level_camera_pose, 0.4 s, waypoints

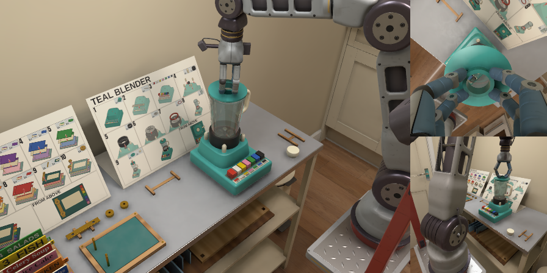R 83 617 993, 0 100 0, 4 0 100, 32, tips 19 -24 146, 18 24 146, -18 23 146, -18 -23 146. Base. Camera 924, 2 63 77, 100 -2 0
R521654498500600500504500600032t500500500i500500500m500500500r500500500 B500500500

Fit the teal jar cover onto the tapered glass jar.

R521655498500600500504500600017t500509497i500485495m500485495r500515495
